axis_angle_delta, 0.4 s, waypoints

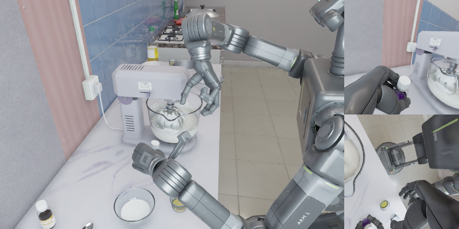R 416 128 292, 33 49 -80, -81 -28 -51, 59, tips 15 10 124, 23 84 125, 6 84 125, -10 40 66, -21 39 60. L 525 208 147, 12 -76 -64, -96 8 -27, 19, tips 17 -26 124, 22 -58 125, 4 -64 125, -13 -64 122, -28 -58 109. Camera 264 775 666, 28 -81 -52, -95 -32 -1

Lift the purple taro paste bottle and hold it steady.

right position: 1.0 2.2 -3.7; rotation: -0.63 0.27 -0.73 9.9; gripper: 5.9; thumb: 0.0 0.0 0.0; middle: 0.0 0.0 0.0; ring: 0.0 0.0 0.0; little: 0.1 0.0 0.0
left position: -6.0 -3.1 3.1; rotation: 0.52 -0.73 0.44 13.6; gripper: 0.5; thumb: 0.0 -3.4 -1.4; index: -0.2 1.7 -0.7; middle: 0.0 1.1 -0.5; ring: 0.1 0.7 -0.2; little: 0.0 0.0 0.0
